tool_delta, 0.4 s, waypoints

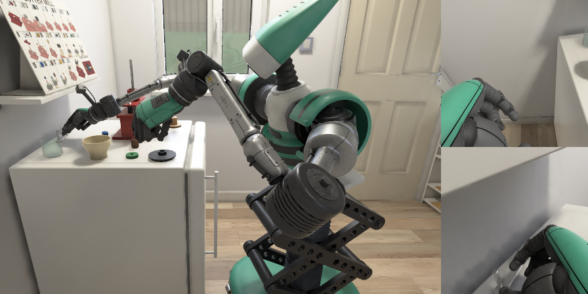R -564 325 1033, -72 65 -24, -41 -13 90, 13, tips 15 27 124, 15 66 125, 6 44 74, -10 40 66, -22 39 59. L -166 228 677, -18 91 38, 92 1 39, 18, tips 15 -23 124, 15 -70 126, 7 -43 74, -10 -40 66, -22 -39 60. Base. Camera 1219, 1 35 94, 100 -2 0

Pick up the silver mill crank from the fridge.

R499499530499500500499t500500500i500500500m500500500r500500500l500500500 L500500500500500500501t500500500i500501500m500500500r500500500l500500500 B500500500
